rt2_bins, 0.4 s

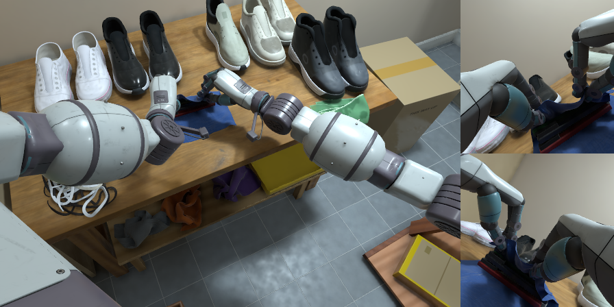R 791 -7 831, 65 41 -64, 61 24 76, 0, tips 21 47 155, 30 62 155, 6 59 154. L 808 93 840, 59 -18 -79, -77 20 -61, 0, tips 21 -48 154, 29 -64 155, 6 -59 154. Base. Camera 169 220 1495, 50 -25 -83, -43 -90 1

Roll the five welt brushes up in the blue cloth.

0 121 125 120 125 126 121 255 128 128 128 128 128 128 128 128 128 124 130 123 123 115 128 254 128 128 128 128 128 128 128 128 128 128 128 128
